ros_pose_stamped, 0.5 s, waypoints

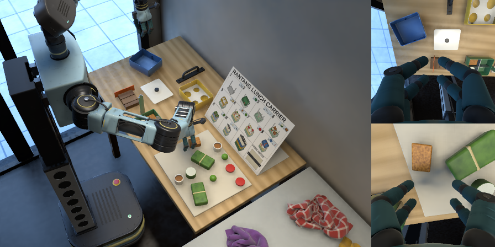R 456 -198 892, 0 1 -100, -6 -100 -1, 61, tips 19 -39 131, 19 39 131, -19 39 131, -19 -39 131. L 464 304 1146, 0 0 -100, 17 -99 0, 15, tips 19 15 131, 19 -15 131, -19 -15 131, -19 15 131. Base. Camera 28 -1145 2312, 26 57 -78, 91 -41 0
right_pose: {position: {x: 0.4557, y: -0.1978, z: 0.8917}, orientation: {x: -0.999, y: 0.032, z: 0.000, w: 0.004}}
right_gripper: {position: 0.0611}
right_thumb: {thumb_x: 0.0186, thumb_y: -0.0387, thumb_z: 0.1309}
right_index: {index_x: 0.0186, index_y: 0.0387, index_z: 0.1315}
right_middle: {middle_x: -0.0186, middle_y: 0.0387, middle_z: 0.1313}
right_ring: {ring_x: -0.0186, ring_y: -0.0389, ring_z: 0.1312}
left_pose: {position: {x: 0.4639, y: 0.3041, z: 1.1458}, orientation: {x: 0.996, y: 0.084, z: 0.001, w: 0.001}}
left_gripper: {position: 0.0146}
left_thumb: {thumb_x: 0.0186, thumb_y: 0.0153, thumb_z: 0.1308}
left_index: {index_x: 0.0186, index_y: -0.0155, index_z: 0.1312}
left_middle: {middle_x: -0.0186, middle_y: -0.0152, middle_z: 0.1315}
left_ring: {ring_x: -0.0186, ring_y: 0.0150, ring_z: 0.1309}
base: {forward: 0.0000, left: 0.0000, turn_left: 0.000}

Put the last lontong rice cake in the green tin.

right_pose: {position: {x: 0.4409, y: -0.3158, z: 0.8782}, orientation: {x: -0.968, y: -0.252, z: 0.002, w: 0.003}}
right_gripper: {position: 0.0616}
right_thumb: {thumb_x: 0.0186, thumb_y: -0.0388, thumb_z: 0.1310}
right_index: {index_x: 0.0186, index_y: 0.0390, index_z: 0.1315}
right_middle: {middle_x: -0.0186, middle_y: 0.0391, middle_z: 0.1313}
left_pose: {position: {x: 0.4636, y: 0.3032, z: 1.1462}, orientation: {x: 0.996, y: 0.084, z: 0.001, w: 0.001}}
left_gripper: {position: 0.0147}
left_thumb: {thumb_x: 0.0185, thumb_y: 0.0159, thumb_z: 0.1309}
left_index: {index_x: 0.0186, index_y: -0.0154, index_z: 0.1313}
left_middle: {middle_x: -0.0186, middle_y: -0.0151, middle_z: 0.1315}
left_ring: {ring_x: -0.0186, ring_y: 0.0151, ring_z: 0.1309}
base: {forward: 0.0002, left: 0.0000, turn_left: 0.000}
